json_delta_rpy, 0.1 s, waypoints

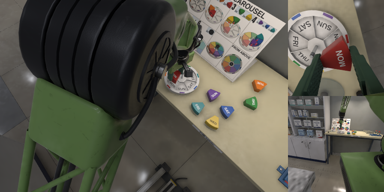R 907 78 888, -1 1 -100, -92 39 1, 47. Base. Camera 469 -68 1596, 36 26 -90, 53 -84 -3

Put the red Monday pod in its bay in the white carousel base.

{"arm": {"position": {"x": 0.5, "y": 0.1, "z": -36.7}, "rotation": {"roll": 1.4, "pitch": 3.3, "yaw": 0.1}, "grip": 0.40}, "base": {"forward": -0.3, "left": 0.1, "turn_left": 0.0}}
